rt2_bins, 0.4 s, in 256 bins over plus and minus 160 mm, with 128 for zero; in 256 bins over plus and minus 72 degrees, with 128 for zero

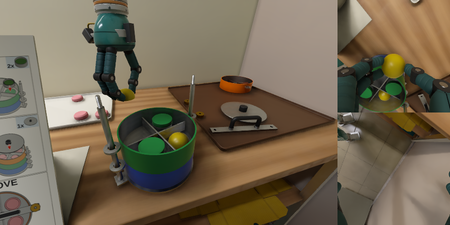R 516 -328 143, -1 -1 -100, 99 -16 -1, 126, tips 0 -93 134, 12 92 135, -12 92 135. L 398 287 142, -6 -5 -100, 99 9 -6, 32, tips 0 25 145, 12 -24 146, -12 -24 146. Base. Head 30 30. Camera 187 45 259, 75 43 -50, 50 -87 0

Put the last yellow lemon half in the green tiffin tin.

0 128 128 128 128 128 128 0 128 128 128 128 128 128 128 128 128 99 78 130 129 131 156 221 128 128 128 128 128 128 128 128 128 128 128 128 128 128
